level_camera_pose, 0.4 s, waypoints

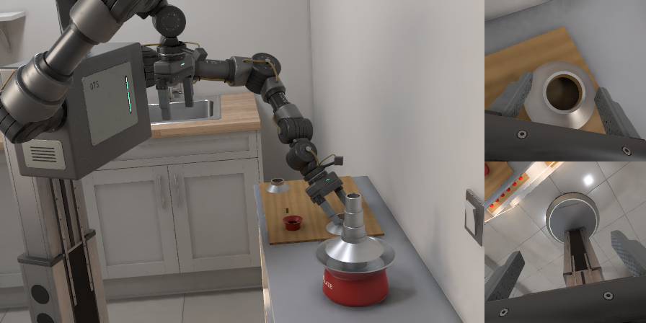R -181 359 1489, 0 100 0, -37 0 -93, 110. L 236 743 1657, 51 76 -39, -60 0 -80, 79. Base. Camera 791, -2 32 95, 100 7 0
R455590622500600500463500407110 L559686664551576461440500420079 B500500500

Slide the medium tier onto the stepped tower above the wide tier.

L559686664551576461440500420041
